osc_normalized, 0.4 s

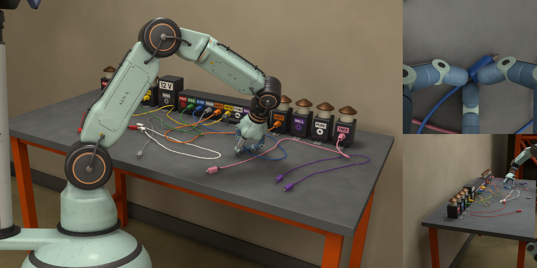R 267 -432 5, 42 21 -88, 78 -57 24, 10, tips 0 -11 132, 15 9 130, -9 7 133. Base. Camera -1050 -278 582, 93 -1 -37, -1 -100 2

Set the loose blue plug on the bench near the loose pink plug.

[0.000, 0.000, 0.039, 0.000, 0.000, 0.000, 1.00, 0.000, 0.007, -0.004, 0.004, 0.003, 0.008, 0.009, -0.013, -0.014, 0.000, 0.000, 0.000]
